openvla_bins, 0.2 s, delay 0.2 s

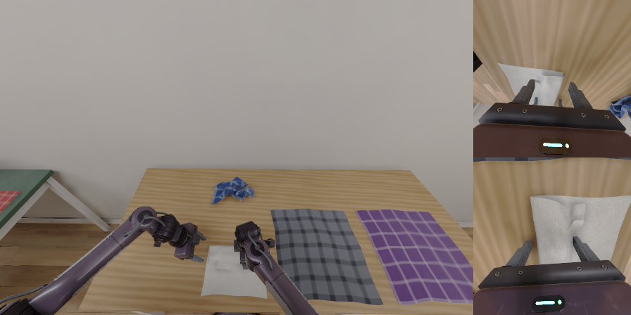R 35 398 730, 0 71 71, 0 71 -71, 85. L -138 359 696, 42 64 64, 0 -71 71, 69. Base. Head 0 45. Camera 1635, 0 -70 -71

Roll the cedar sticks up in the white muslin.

128 128 128 130 128 128 183 128 128 128 128 128 128 160 128 128 128 128 128
